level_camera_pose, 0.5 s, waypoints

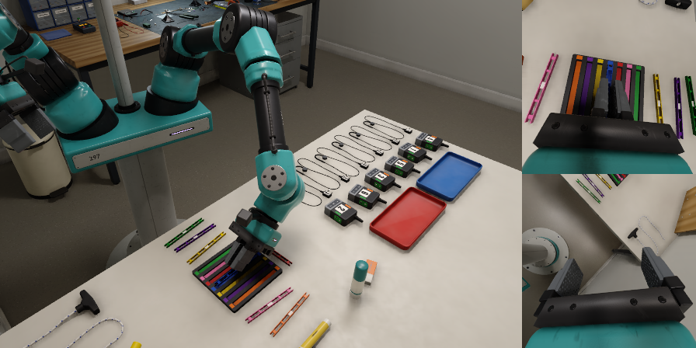R -446 407 648, 53 83 -20, 13 -31 -94, 94. L -58 659 540, -56 62 -56, -71 0 71, 8. Camera 698, 0 61 79, 100 1 0
R389602412553583480513469406094 L485665385444562444429500571008

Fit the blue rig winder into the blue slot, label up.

L485666385444562445429500571000
